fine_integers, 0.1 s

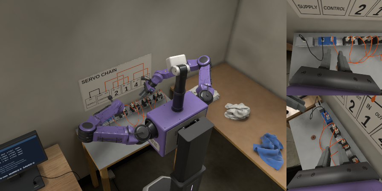R 508 -69 203, 23 58 -78, 93 -38 0, 27. L 484 189 197, 56 -14 -82, -24 -97 0, 24. Base. Camera -698 775 1550, 60 -43 -67, -58 -81 0
50767,-6941,20307,-22051,-14772,-7747,2683,48374,18851,19652,29087,-3612,9179,2381,0,0,0

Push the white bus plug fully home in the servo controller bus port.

done
